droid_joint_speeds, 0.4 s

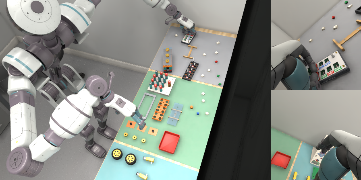R joints 100 48 -66 126 -120 97 -110, 626 -125 407, 0 0 -100, 100 0 0, 119, tips 21 -14 152, 30 130 154, 6 130 155. L joints 80 97 -106 83 135 -4 -46, 457 848 22, 9 13 -99, -99 -13 -11, 0, tips 25 -47 131, 28 -70 134, 9 -56 79. Torso joints 515. Base. Camera 1128 -562 1558, -40 42 -82, 83 54 -14

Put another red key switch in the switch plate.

[-0.01, 0.04, 0.01, 0.03, 0.01, -0.01, 0.00, 0.00, 0.000, 0.000, 0.000, 0.000, 0.000, 0.000, 0.000, 0.000, 0.000, -0.64, 0.08, 0.64, 0.13, -0.43, 0.02, 0.47, 1.00, -0.005, 0.044, 0.018, -0.006, -0.044, 0.022, 0.000, 0.000, 0.000, 0.000, 0.000, 0.000, 0.000]
